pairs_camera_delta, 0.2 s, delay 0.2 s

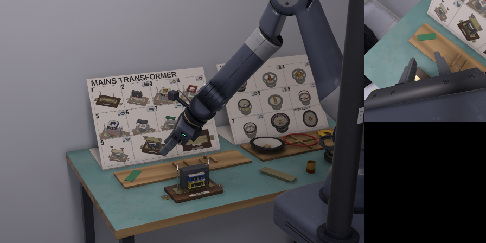R -45 71 1470, -57 62 54, 22 -52 82, 42. Base. Camera 689, 0 -94 -33

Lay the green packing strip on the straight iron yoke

position x=-50 y=-8 z=+18 rotation rx=+5.0 ry=+21.3 rz=+12.1 grip=+3 | base forward=+0 left=+0 turn_left=+0.0
